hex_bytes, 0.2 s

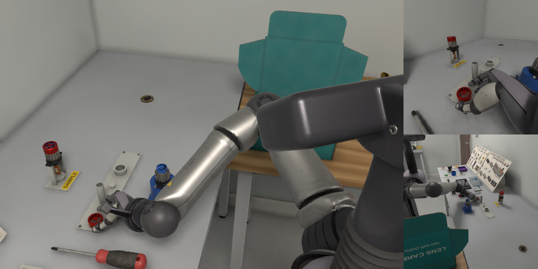R -218 638 550, -76 64 -3, -4 0 100, 28, tips 13 12 105, 13 68 106, 6 37 62, -8 34 55. Base. Camera 658, 0 60 80, 100 -1 0

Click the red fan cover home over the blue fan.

7F97F880F800800800A55800800800800800800800800800800800800800800800
